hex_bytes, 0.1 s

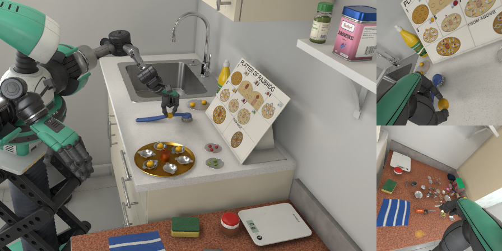R -264 564 760, 0 100 0, 96 0 -28, 96, tips 15 -12 123, 21 106 124, 4 106 125, -13 107 122, -28 104 102. L -31 732 1375, 1 100 2, -73 2 -69, 11, tips 15 -27 124, 15 -64 125, 7 -44 72, -10 -40 65, -21 -39 58. Base. Camera 813, 3 50 87, 100 -6 0

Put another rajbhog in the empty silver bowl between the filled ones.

80080080080080080000080080080080080080080080080080080080080080080087B9107FE800800800EB1800800800800800800800800800800800800800800800800800800
